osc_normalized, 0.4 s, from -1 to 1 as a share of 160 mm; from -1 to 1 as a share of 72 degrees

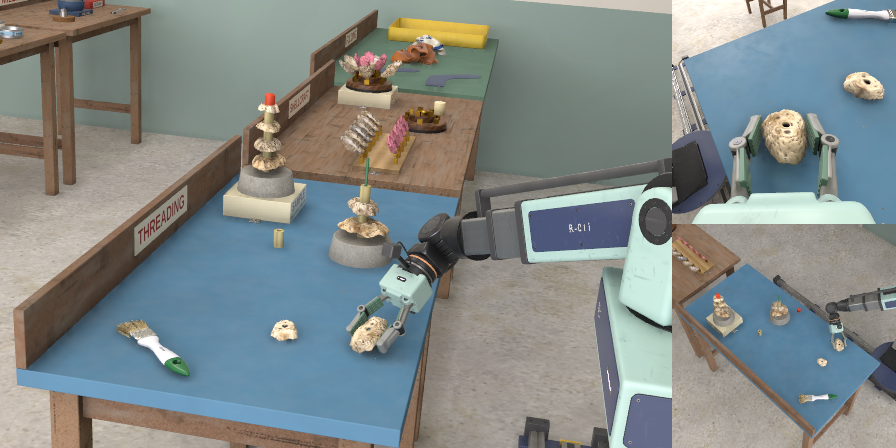R 490 -267 23, 43 69 -58, 85 -53 0, 55. Base. Camera 299 1162 730, 17 -93 -33, -98 -20 7

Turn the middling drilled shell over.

[0.000, 0.001, -0.005, -0.014, 0.007, 0.002, 0.09, 0.000, 0.000, 0.000]
